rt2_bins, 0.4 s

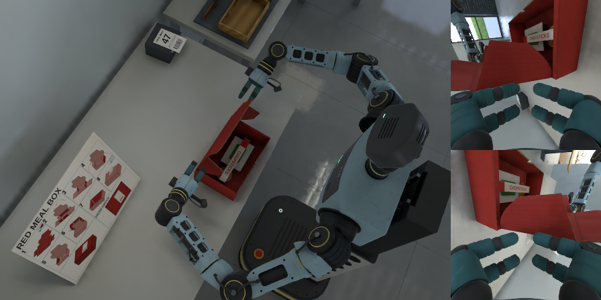R 497 -173 170, 10 88 -47, -11 48 87, 18, tips 19 -17 109, 19 17 109, -19 17 109, -19 -17 109. L 511 135 172, 3 -88 -47, 15 46 -87, 16, tips 19 17 108, 19 -16 108, -19 -16 108, -19 16 108. Base. Camera 327 604 1594, 9 -38 -92, -87 -47 11

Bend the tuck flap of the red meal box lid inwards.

0 129 156 128 129 128 127 214 128 128 128 128 128 128 128 128 128 128 128 128 127 100 128 128 128 128 215 128 131 130 128 123 131 128 123 131 128 133 130 128 128 128
